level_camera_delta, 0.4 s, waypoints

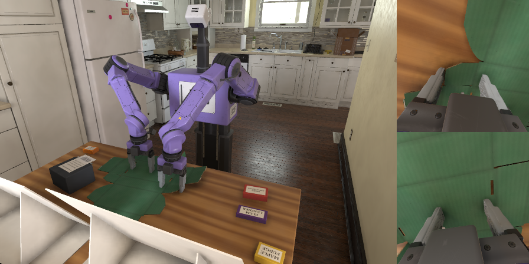R -246 568 910, 0 100 -1, -95 0 31, 80. L -106 564 773, -6 100 2, -95 -6 30, 70. Base. Camera 582, -1 41 91, 100 1 0

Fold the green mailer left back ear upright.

R500511501501500500500 L498503499 B500500500
